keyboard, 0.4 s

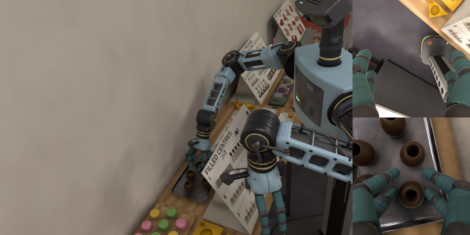R -88 936 969, -32 87 -38, -76 0 65, 31, tips 19 -24 130, 19 23 130, -19 28 131, -19 -28 131. L 92 599 460, 0 100 0, -9 0 100, 112, tips 19 66 131, 19 -66 131, -19 -66 131, -19 66 131. Base. Camera 1823, -11 56 82, 98 19 0

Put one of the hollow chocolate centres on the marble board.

R> d17 r47 w25 e1 z4 thumb 0 -2 1 index 0 2 1 middle 0 2 2 ring 0 -2 2
